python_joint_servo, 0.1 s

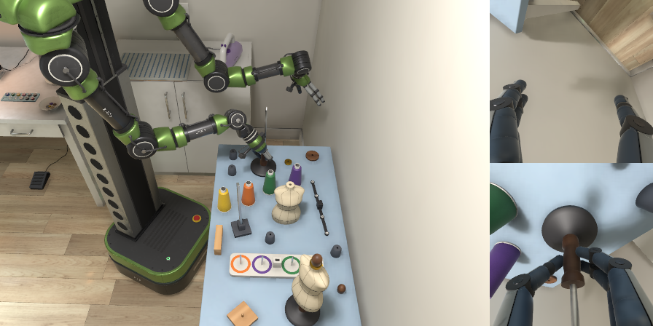R joints -49 15 79 -33 -62 -94, 495 200 853, 13 39 -91, -94 35 1, 16, tips 0 -18 144, 12 15 146, -12 15 146. L joints 32 20 84 -34 -97 -58, 545 576 917, 40 24 -88, -83 51 -24, 126, tips 0 75 145, 12 -74 147, -12 -74 147. Torso joints 683. Base. Camera 911 -794 1977, -31 60 -74, 89 45 0
right.servo_j([-0.848, 0.261, 1.380, -0.579, -1.082, -1.648])
right.gripper.move(0.016)
right.move_thumb(0.000, -0.018, 0.144)
right.move_index(0.012, 0.015, 0.146)
right.move_middle(-0.012, 0.015, 0.146)
left.servo_j([0.552, 0.350, 1.469, -0.585, -1.699, -1.011])
left.gripper.move(0.126)
left.move_thumb(0.000, 0.075, 0.145)
left.move_index(0.012, -0.074, 0.147)
left.move_middle(-0.012, -0.074, 0.147)
torso.move(0.683)
base.move(0.000, 0.000, 0.000)

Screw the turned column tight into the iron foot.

right.servo_j([-0.973, 0.402, 1.170, -0.806, -1.546, -0.975])
right.gripper.move(0.001)
right.move_thumb(0.000, 0.001, 0.136)
right.move_index(0.012, 0.002, 0.141)
right.move_middle(-0.012, 0.003, 0.141)
left.servo_j([0.552, 0.352, 1.465, -0.585, -1.697, -1.011])
